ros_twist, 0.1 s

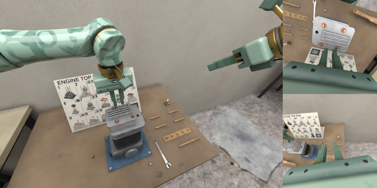R 494 -235 413, 60 40 -70, 57 -82 2, 22. L 458 86 286, 0 0 -100, -36 93 0, 15. Base. Head 0 41. Camera 182 0 567, 75 0 -66, 0 -100 0

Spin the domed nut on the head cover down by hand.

right_twist: {linear: {x: 0.000, y: 0.000, z: 0.000}, angular: {x: 0.00, y: 0.00, z: 0.00}}
right_gripper: {position: 0.022}
left_twist: {linear: {x: -0.049, y: -0.032, z: 0.003}, angular: {x: 0.00, y: 0.00, z: 0.00}}
left_gripper: {position: 0.015}
cmd_vel: {linear: {x: 0.000, y: 0.000}, angular: {z: 0.00}}
head: {pan: 0.00, tilt: 0.00}
